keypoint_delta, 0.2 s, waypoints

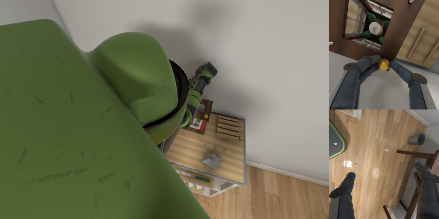R 404 887 -250, 43 90 2, 90 -43 3, 126, tips 0 -75 146, 12 74 147, -12 74 147. L 181 789 668, 4 100 0, -100 4 6, 20, tips 0 20 146, 12 -16 147, -12 -17 147. Base. Head 68 55. Camera 998, 0 82 58, 100 0 0

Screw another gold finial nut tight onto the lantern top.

R500500500i500500500m500500500 L498499502506501505493501489t500498499i500500499m500502499 B500500500
